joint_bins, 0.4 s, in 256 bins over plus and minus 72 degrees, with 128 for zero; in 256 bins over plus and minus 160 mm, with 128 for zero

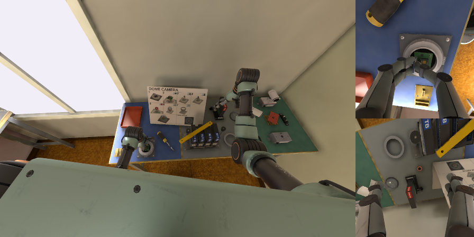R joints 34 0 81 0 -115 -90, 572 -240 261, 0 0 -100, 0 100 0, 126, tips 0 -75 146, 12 74 147, -12 74 147. L joints -14 4 102 3 -83 10, 363 262 53, 10 2 -99, -98 -16 -10, 0, tips 0 6 144, 12 -7 146, -12 -7 146. Torso joints 945. Base. Camera 119 7 840, 52 6 -85, 12 -99 0

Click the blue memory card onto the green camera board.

128 128 128 128 128 128 255 128 128 128 128 128 128 128 128 128 128 128 130 128 126 128 0 128 148 140 128 111 136 128 110 137 128 128 128 128
